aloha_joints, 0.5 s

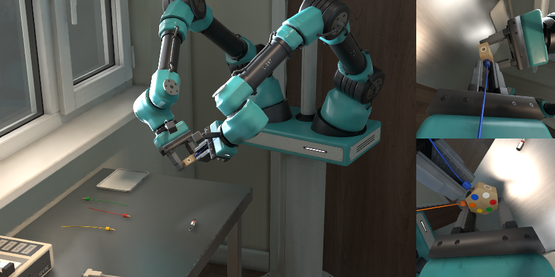R joints -13 53 81 27 47 -66, 686 -7 897, -2 64 -77, 87 -37 -33, 45. L joints -8 49 81 39 52 133, 686 47 929, 2 -77 -64, -49 -57 66, 15. Camera 2128 1088 1611, -77 -55 -34, -57 82 -2
[-0.131, 0.860, 1.414, 0.680, 0.900, 2.319, 0.16, -0.226, 0.920, 1.406, 0.469, 0.814, -1.150, 0.47]

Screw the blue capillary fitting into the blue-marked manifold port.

[-0.144, 0.853, 1.416, 0.670, 0.901, 2.922, 0.00, -0.226, 0.920, 1.406, 0.469, 0.814, -1.151, 0.37]
